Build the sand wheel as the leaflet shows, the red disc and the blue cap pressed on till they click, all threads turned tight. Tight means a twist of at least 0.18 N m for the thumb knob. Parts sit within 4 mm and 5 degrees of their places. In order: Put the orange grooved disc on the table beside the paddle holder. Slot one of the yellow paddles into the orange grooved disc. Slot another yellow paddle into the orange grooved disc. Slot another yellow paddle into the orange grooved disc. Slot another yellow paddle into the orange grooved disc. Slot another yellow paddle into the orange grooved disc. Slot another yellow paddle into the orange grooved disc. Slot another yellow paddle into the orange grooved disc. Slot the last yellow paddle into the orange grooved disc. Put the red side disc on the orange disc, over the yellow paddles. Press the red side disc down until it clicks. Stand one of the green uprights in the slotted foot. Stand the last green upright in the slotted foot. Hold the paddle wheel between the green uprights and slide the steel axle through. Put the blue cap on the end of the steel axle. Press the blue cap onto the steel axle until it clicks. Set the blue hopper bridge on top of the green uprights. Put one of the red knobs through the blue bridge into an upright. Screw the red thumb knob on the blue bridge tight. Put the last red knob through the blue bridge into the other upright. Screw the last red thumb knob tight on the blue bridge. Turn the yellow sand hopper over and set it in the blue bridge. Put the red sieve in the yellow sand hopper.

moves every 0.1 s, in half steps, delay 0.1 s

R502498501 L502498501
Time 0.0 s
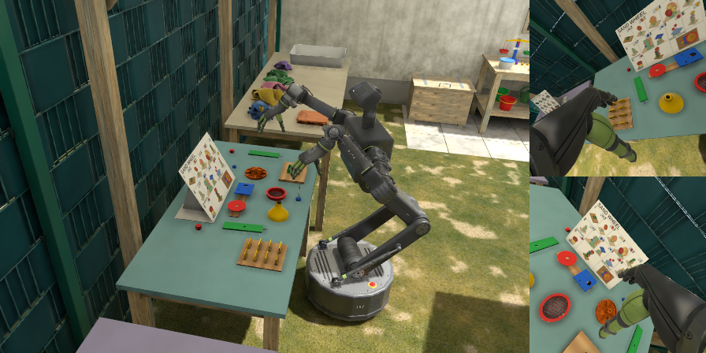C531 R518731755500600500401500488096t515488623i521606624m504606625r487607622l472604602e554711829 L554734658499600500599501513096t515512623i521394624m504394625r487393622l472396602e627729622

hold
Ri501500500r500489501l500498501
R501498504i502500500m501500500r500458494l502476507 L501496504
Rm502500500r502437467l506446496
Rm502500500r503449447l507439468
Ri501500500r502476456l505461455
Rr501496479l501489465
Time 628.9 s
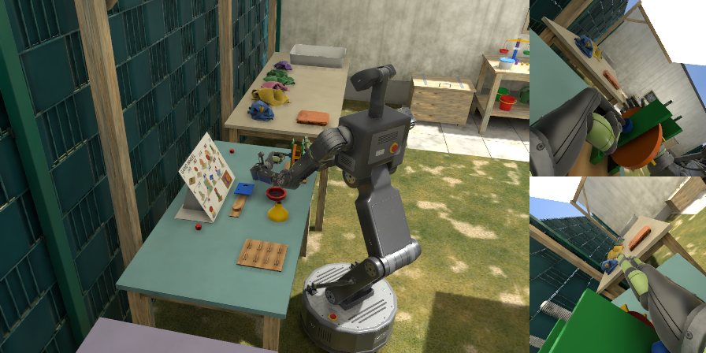C531 R552781815412500548548500588029t556604574i527643597m504653602r483645597l460623585e652765779 L540786793596497526526506404000t521456580i518456623m506456575r490460567l478462560e539767698

R496496499
R496496501501504502500 L510500497i501504498
L512498497i500502499
R496494499
L514500496i500503498
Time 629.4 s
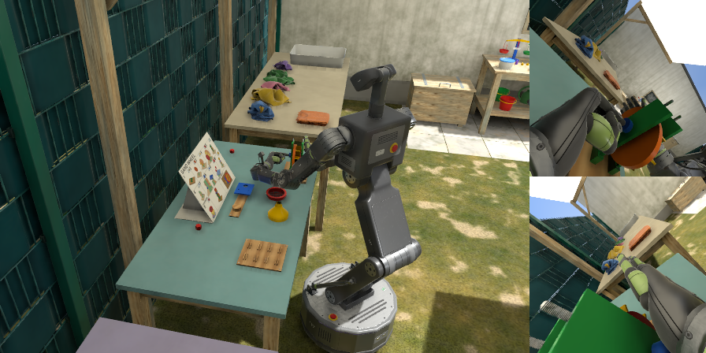C531 R551781815412500548548500588029t556604574i527643597m504653602r483645597l460623585e652765779 L540786793596497526527506404000t521456580i519457623m506456575r490460567l478462560e540767698

R494496500
hold
hold
Li500504499
hold
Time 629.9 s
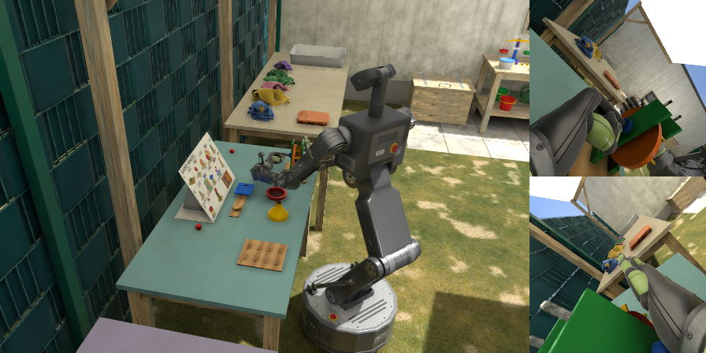C531 R551781815412500547547500588029t556604574i527643597m504653602r483645597l460623585e652765780 L540786793596497527527506404000t521456580i518456623m506456575r490460567l478462560e540767698

Li501506498
Li501504498
hold
Li501505497
hold
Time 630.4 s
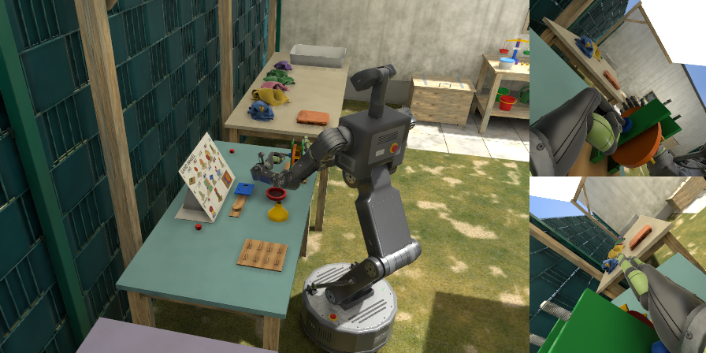C531 R551781815412500547547500588029t556604574i527643597m504653602r483645597l460623585e652765779 L540786793596497526527506404000t521457580i518456623m506456575r490460567l478462560e540767698

Li500504498
L512500499i500503498
R496494499 Li500502499
Li500501499
hold
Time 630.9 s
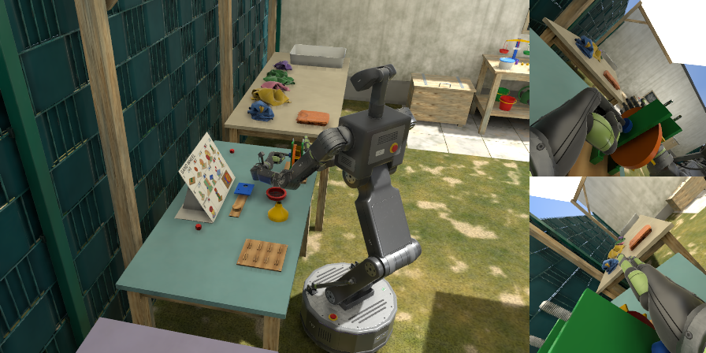C531 R551781815412500547547500588029t556604574i527643597m504653602r483645597l460623585e652765780 L540786793596497527527506404000t521456580i518456623m506456575r490460567l478462560e540767698

hold
Li500501500
hold
Li500502499
Li501505498
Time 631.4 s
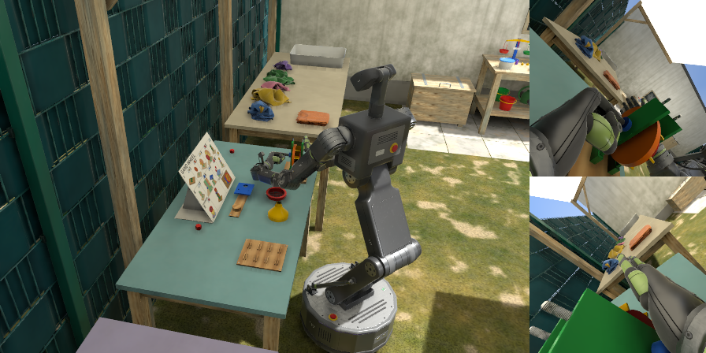C531 R551781815412500547547500588029t556604574i527643597m504653602r483645597l460623585e652765780 L540786793596497526527506404000t521456580i517453624m506456575r490460567l478462560e540767698

L514500498
R494494502 Li501505498
L516500498i501505498
Li501505498
R492494500 L518500497
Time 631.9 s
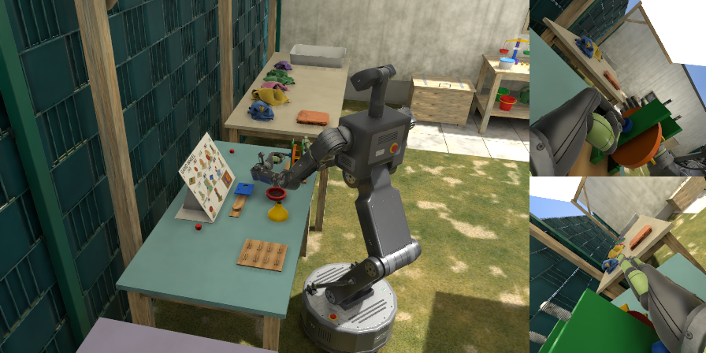C531 R551781815412500547547500588029t556604574i527643597m504653602r483645597l460623585e652765780 L540786793596497527527506404000t521456580i518456623m506456575r490460567l478462560e540767698

hold
Li500503498
hold
R492492500
L518502497i500504498
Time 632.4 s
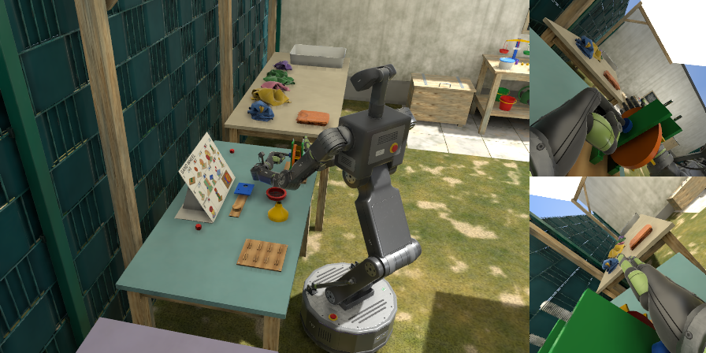C531 R551781815412501547547500588029t556604574i527643597m504653602r483645597l460623585e653765780 L540786793596497527527506404000t521456580i518456623m506456575r490460567l478462560e540767698

Li500504499
R492494502
Li501506497
Li500504498
hold
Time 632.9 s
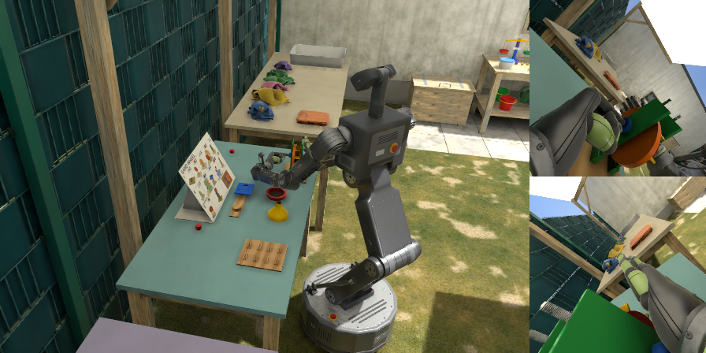C531 R551781815412501547547500588029t556604574i527643597m504653602r483645597l460623585e652765780 L540786793596496527527506404000t521456580i518456623m506456575r490460567l478462560e540767698

Li501505498
hold
hold
Li500504498
hold
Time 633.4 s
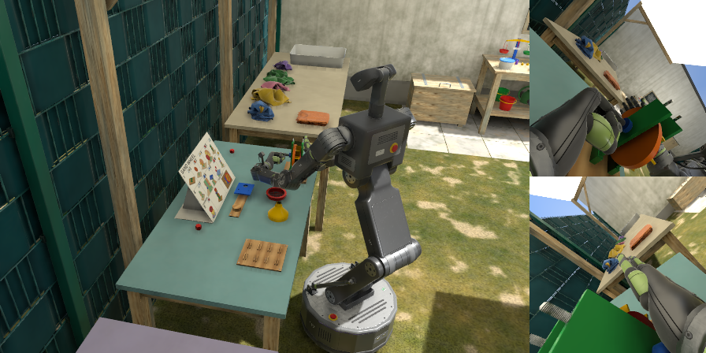C531 R551781815412501547547500588029t556604574i527643597m504653602r483645597l460623585e653765780 L540786793596497527527506404000t521456580i518456623m506456575r490460567l478462560e540767698

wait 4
Li501505498
hold
hold
Li500503498
hold
Li500501499
Li500502499
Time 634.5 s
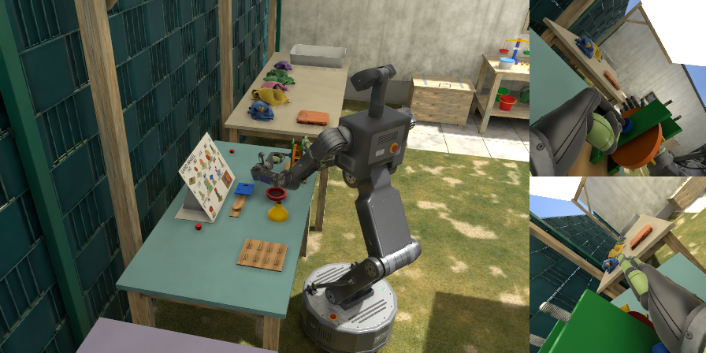C531 R551781815412500547547500588029t556604574i527643597m504653602r483645597l460623585e653765780 L540786793596496527527506404000t521456580i518456623m506456575r490460567l478462560e540767698

Li500502499
hold
R492494500
R491494498
Li500504498
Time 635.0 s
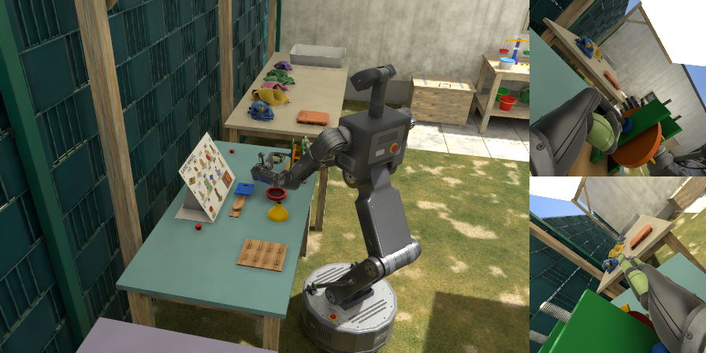C531 R551781815412501547547500588029t556604574i527643597m504653602r483645597l460623585e652765780 L540786793596497527527506404000t521456580i518454623m506456575r490460567l478462560e540767698

hold
Li501505498
Li501506498
hold
Li502509496
Li502510495
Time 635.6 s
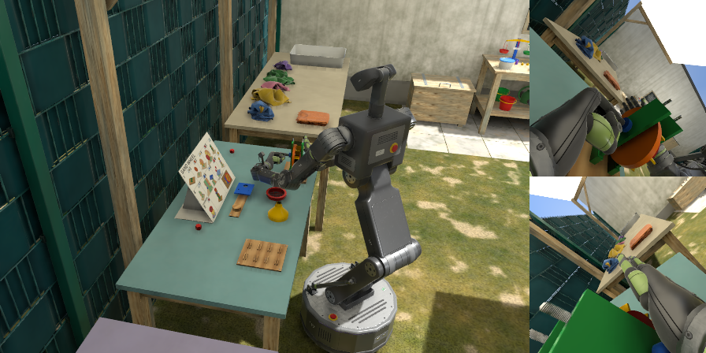C531 R551781815411501546546500589029t556604574i527643597m504653602r483645597l460623585e652765780 L540786793596497527527506404000t521456580i518455623m506456575r490460567l478462560e540767698

hold
Li500509496
R491492498 Li501506497
hold
hold
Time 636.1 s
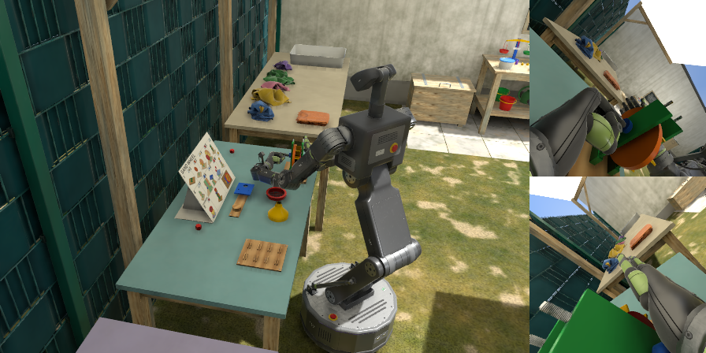C531 R551781815411501546546500589029t556604574i527643597m504653602r483645597l460623585e653765780 L540786793596496527527506404000t521456580i519460621m506456575r490460567l478462560e540767698

Li502506497
Li501505498
hold
Li501506497
Li500503498
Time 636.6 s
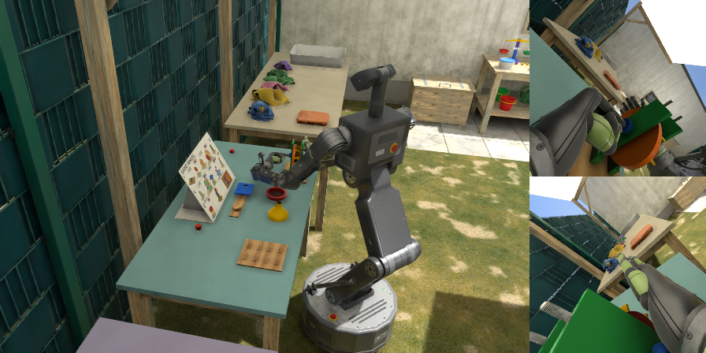C531 R551780815411500546546500589029t556604574i527643597m504653602r483645597l460623585e653765780 L540786793596496527527506404000t521457580i518459622m506456575r490460567l478462560e540767698

Li500502498
Li500501499
Li500502499
hold
Li500503499
hold
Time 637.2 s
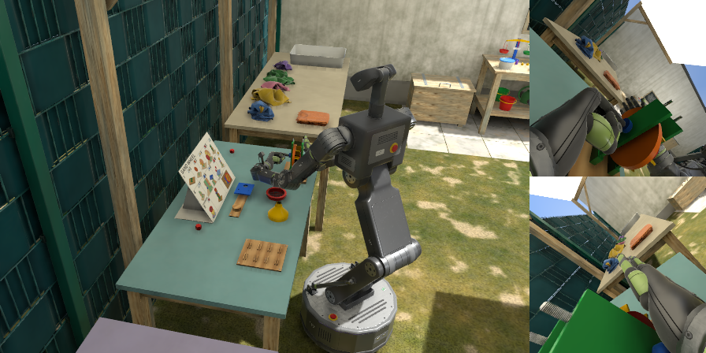C531 R551780815411500546546500589029t556604574i527643597m504653602r483645597l460623585e653765780 L540786793596496527527506404000t521456580i518459621m506456575r490460567l478462560e540767698

hold
Li500502499
hold
Li500501499
hold
R494494500
R496494499 L516500498
R498496501 L514500498
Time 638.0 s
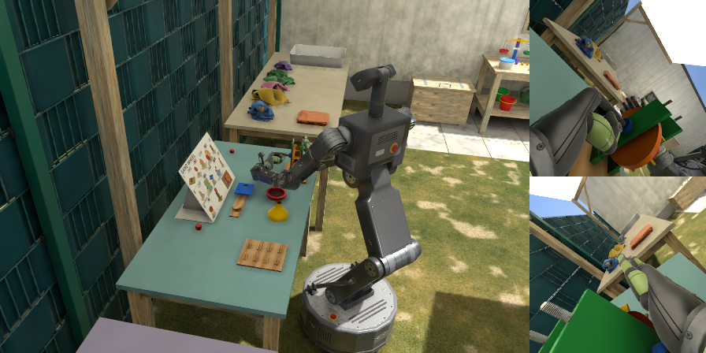C531 R551780815411500546546500589029t556604574i527643597m504653602r483645597l460623585e653765780 L540786793596497527527506404000t521456580i518459622m506456575r490460567l478462560e540767698

R502496499e484496496 L512500499
R504496499 L510500499
R506496498 L506498498
R508498498 L504498499i500502499
R508498498 L499498498
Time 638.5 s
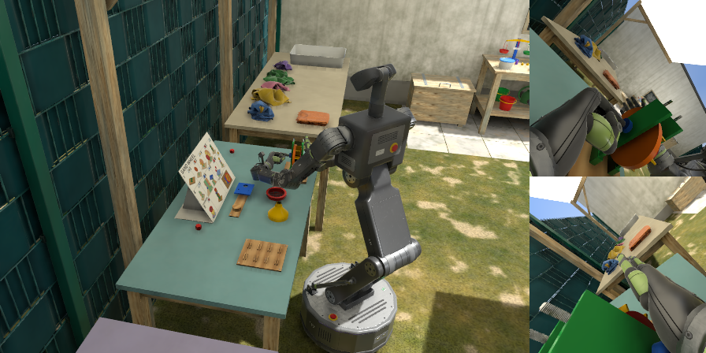C531 R552780815412500548548500588029t556604574i527643597m504653602r483645597l460623585e652764780 L541786793597497526526506404000t521456580i518459621m506456575r490460567l478462560e540767698

R508500498
L500496500i499497502
R504498499500502500500 Li499495503
R504498501500504500500 Li499495502
R504498501500506500500 Li499496501
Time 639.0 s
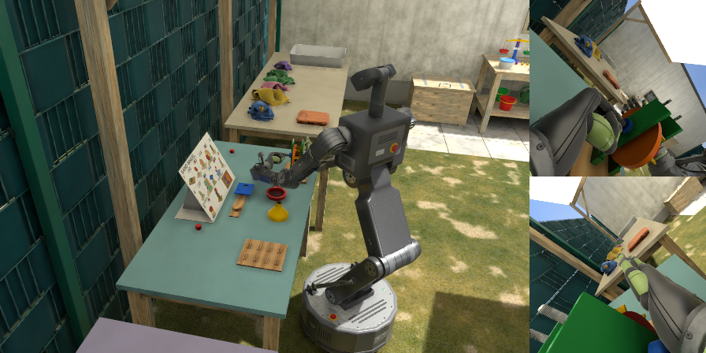C531 R553781814413500550550500587029t556604574i527643597m504653602r483645597l460623585e653765779 L540786793597497526526506404000t521456580i518457623m506456575r490460567l478462560e539766699

R502498499500506500500 Li500498501
R500496500500504500500 Li500498501
R502498501500504500500
R502498501 Li499498501
hold
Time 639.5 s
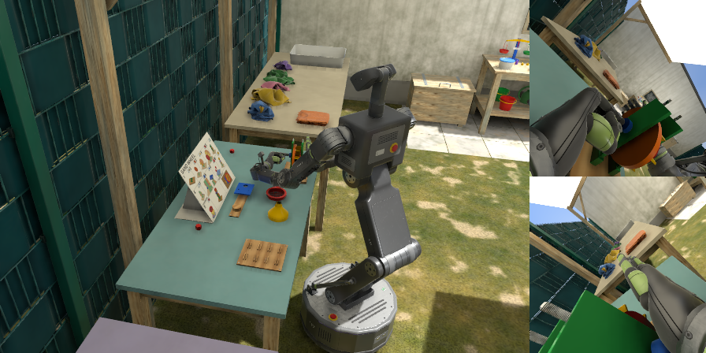C531 R553781815416500554554500584029t556604574i527643597m504653602r483645597l460623585e651765778 L540786793597497526526506404000t521456580i518453624m506456575r490460567l478462560e539766699

R500496500
hold
R500498500
R500498500
hold
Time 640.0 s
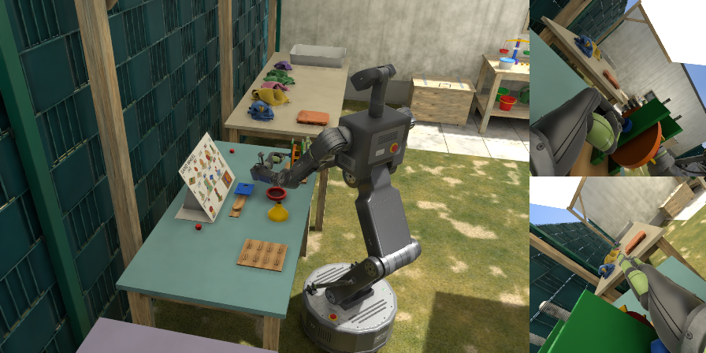C531 R553781815416500554554500584029t556604574i527643597m504653602r483645597l460623585e651765778 L540786793597497526526506404000t521456580i517453624m506456575r490460567l478462560e539766699

R499498498
hold
hold
Li500498501
hold
hold
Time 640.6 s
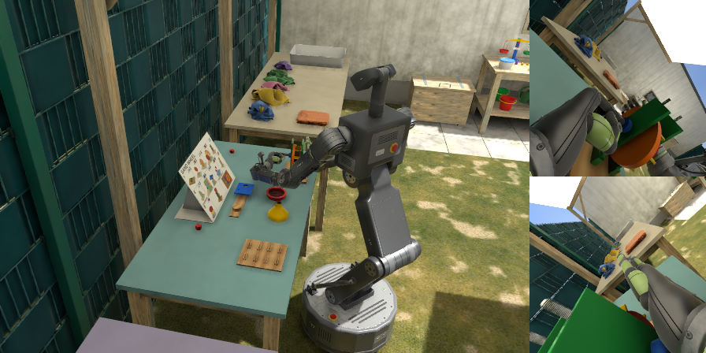C531 R553781815416500554554500584029t556604574i527643597m504653602r483645597l460623585e650765778 L540786793597497526526506404000t521456580i517453624m506456575r490460567l478462560e539766699

hold
R500496500
hold
L506498498
R500496500 L508498498i500501500
R498496501 L508498498
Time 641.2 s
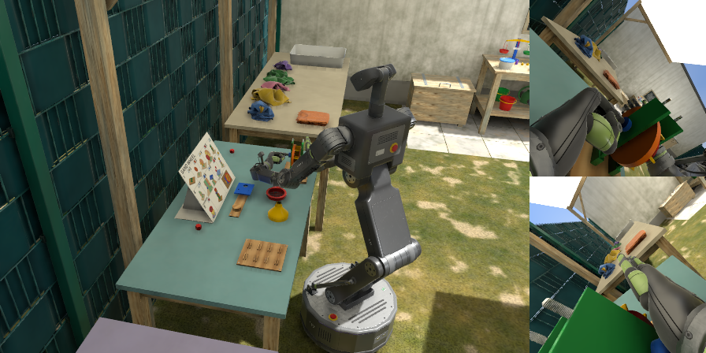C531 R553781815416500554554500584029t556604574i527643597m504653602r483645597l460623585e650765778 L540786793597497526526506404000t521456580i517451625m506456575r490460567l478462560e539766699

L510498497
R496496501 L512498499i500502499
R496494501 L512500499
R496494501 L514500498
R496494501 L516500498
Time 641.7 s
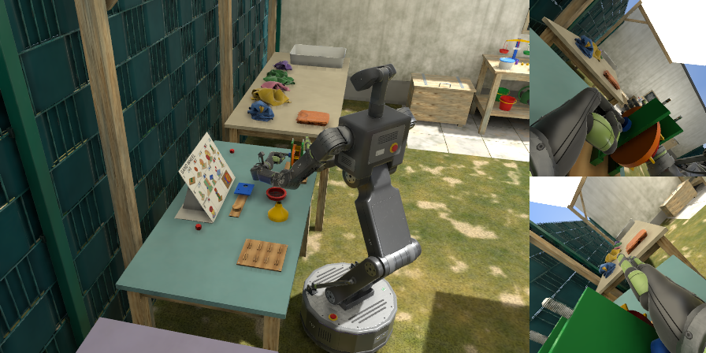C531 R552781815415500553553500585029t556604574i527643597m504653602r483645597l460623585e651765778 L540786793596497526527506404000t521456580i517452624m506456575r490460567l478462560e540767698

R494494502
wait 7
Li499499500
hold
hold
hold
hold
Li499499500
hold
Li499498500
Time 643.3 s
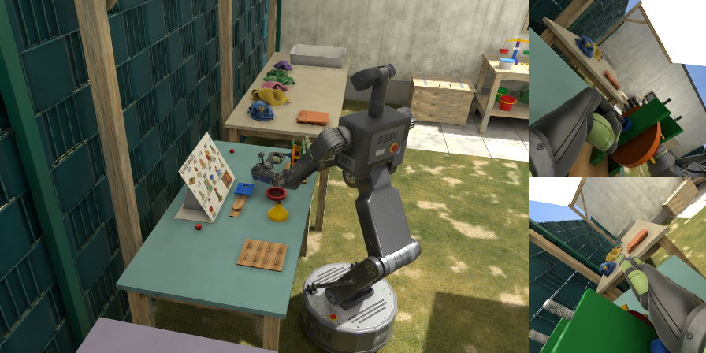C531 R552780815414501552552500586029t556604574i527643597m504653602r483645597l460623585e651765778 L541786793596497527527506404000t521456580i517452624m506456575r490460567l478462560e540767698

hold
Li499498500
Li499497500
L516500498
Li499497500
Li499497500
Li499496500
hold
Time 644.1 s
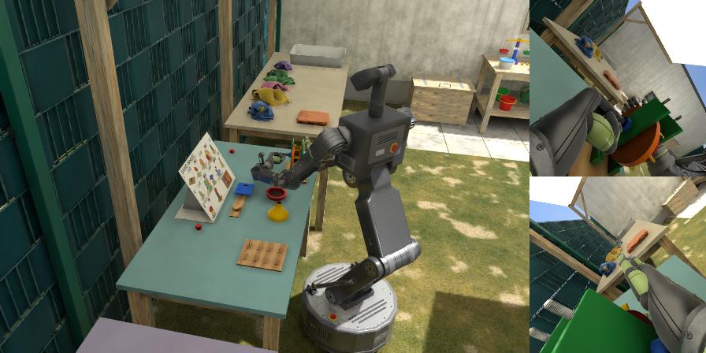C531 R552780815414501552552500586029t556604574i527643597m504653602r483645597l460623585e651765778 L541786793596497527527506404000t521456580i517451625m506456575r490460567l478462560e540767698

hold
Li499497500
Li499497500
Li499497500
Li499496500
hold
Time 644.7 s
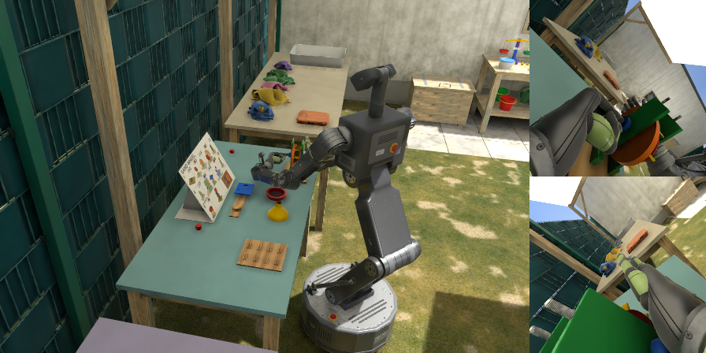C531 R552780815414501552552500586029t556604574i527643597m504653602r483645597l460623585e651765778 L541786793596497527527506404000t521456580i517450625m506456575r490460567l478462560e540767698

hold
Li499497500
hold
hold
hold
Li499497500
Li499497500
Li499497500
Li499497500
Li499497500
Li499497500
Li499497500
Li499497500
Li499497500
hold
hold
hold
hold
hold
hold
hold
hold
hold
hold
hold
hold
Li499498500
hold
hold
hold
hold
hold
hold
hold
hold
hold
hold
hold
hold
hold
Li499497500
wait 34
L516502498
L518502497
R494494502
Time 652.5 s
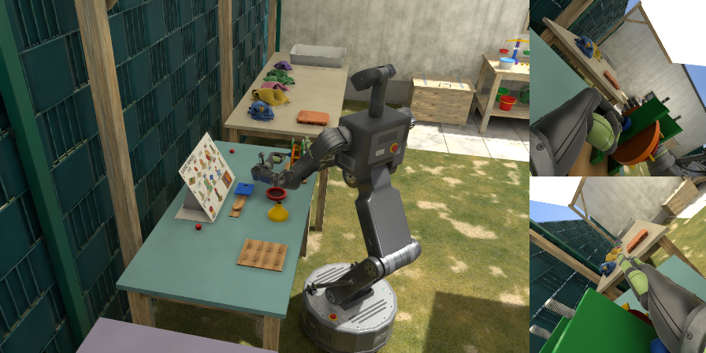C531 R552780815414501552552500586029t556604574i527643597m504653602r483645597l460623585e651765778 L541786793596497527527506404000t521456580i517449625m506456575r490460567l478462560e540767698

L518502497
L520502499i500498500
hold
hold
hold
Li499499500
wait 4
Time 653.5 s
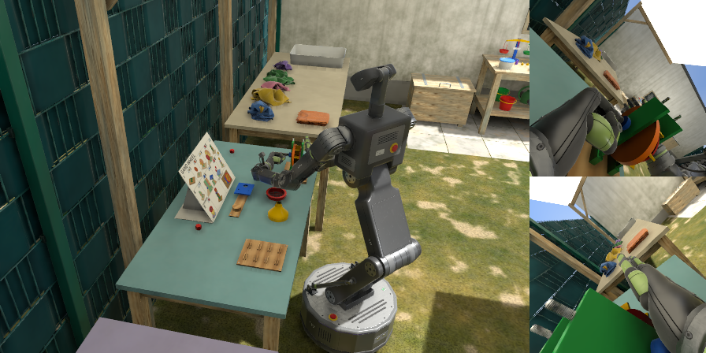C531 R552780815414501551551500586029t556604574i527643597m504653602r483645597l460623585e651765779 L541786793596496527527506404000t521456580i517449625m506456575r490460567l478462560e540767697

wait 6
Li500499500
hold
hold
hold
hold
R492494502 L520502499
L522502498
hold
L524502498
hold
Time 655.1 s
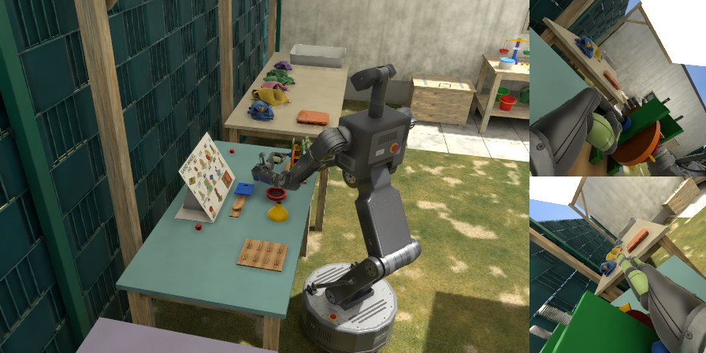C531 R552780815414501551551500586029t556604574i527643597m504653602r483645597l460623585e652765779 L541786793596496527527506404000t521456580i517449625m506456575r490460567l478462560e540767697

hold
R490492501 L524502498
Li499500499
Li499500499
hold
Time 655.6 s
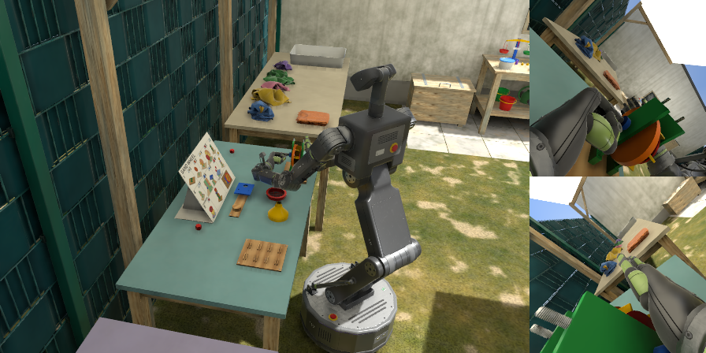C531 R552780815414501550550500586029t556604574i527643597m504653602r483645597l460623585e652765779 L542786793596497527527506404000t521456580i517449625m506456575r490460567l478462560e540768697

hold
hold
hold
hold
hold
hold
hold
hold
hold
hold
hold
Li500500499
hold
hold
hold
hold
hold
hold
hold
hold
hold
hold
Li500501499
hold
hold
hold
Li500500499
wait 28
Li500499500
hold
hold
hold
hold
hold
Li499500499
hold
hold
hold
hold
hold
hold
hold
hold
hold
hold
hold
hold
hold
hold
hold
hold
Li500500499
hold
hold
hold
hold
hold
hold
hold
hold
hold
hold
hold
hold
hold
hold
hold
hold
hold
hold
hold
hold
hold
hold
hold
R490494501501508504500
R490494501501506504500 L520502497
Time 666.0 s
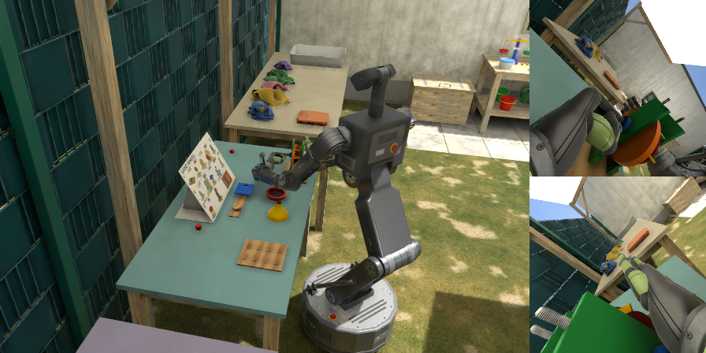C531 R552780815414501550550500586029t556604574i527643597m504653602r483645597l460623585e652765779 L542786793596497527527506404000t521456580i517449625m506456575r490460567l478462560e540768697

R490494501501506502500
R489496499499506502500 L518502497
R489496499499506502500 L516502498
R489494499501504502500
R489494497501504502500 L516500498
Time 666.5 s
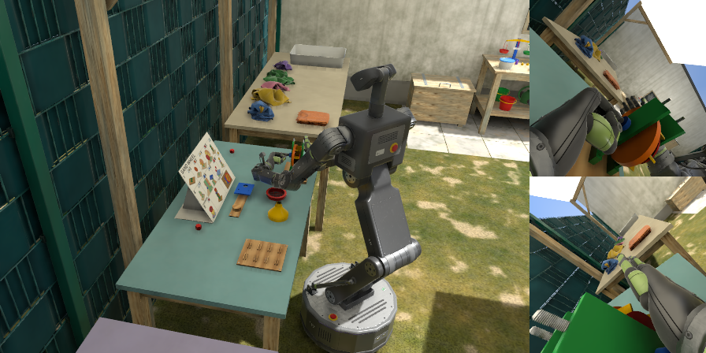C531 R551780814412501547547500588029t556604574i527643597m504653602r483645597l460623585e652765780 L542786793596497527527506404000t521456580i517450625m506456575r490460567l478462560e540768697

R489496497501504502500 L514500498
R491496496501504502500 Li499499500
R491496498 L514500498
R493496498501506502500 Li499498500
hold
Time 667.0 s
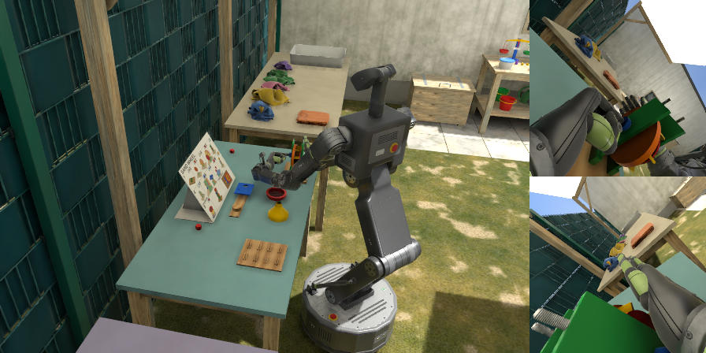C531 R550780814411501545545500589029t556604574i527643597m504653602r483645597l460623585e653764780 L541786793596497527527506404000t521456580i517450625m506456575r490460567l478462560e540767697

hold
hold
Li499497500
hold
hold
hold
hold
Li499497500
hold
hold
hold
hold
hold
hold
hold
hold
hold
hold
hold
hold
Li499497500
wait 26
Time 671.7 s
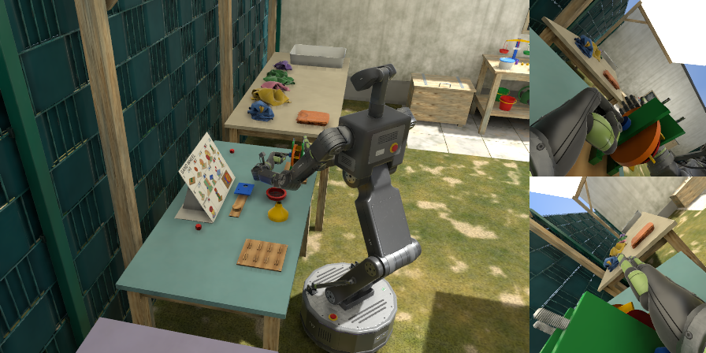C531 R550780814410501544544500590029t556604574i527643597m504653602r483645597l460623585e653764780 L541786793596497527527506404000t521456580i517449625m506456575r490460567l478462560e540767697

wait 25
L512500499
L510500499
R496496499 L510500497
R498496499 L508500498
R499498498 L506500498
L506498498
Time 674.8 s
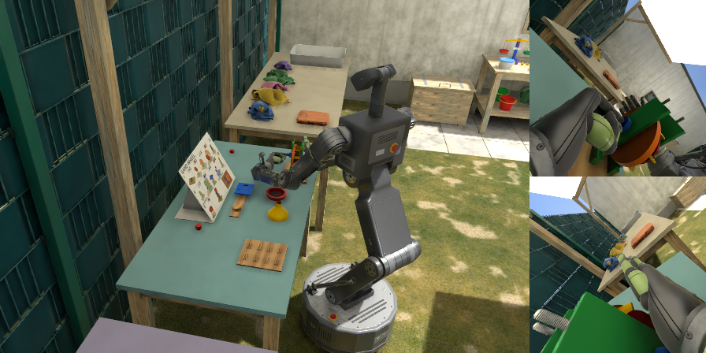C531 R550780814411501545545500589029t556604574i527643597m504653602r483645597l460623585e653764780 L541786793596497526526506404000t521456580i517450625m506456575r490460567l478462560e540767697

R499498498 L504498499
R501498498
L502498499
hold
R501500498 L501498498
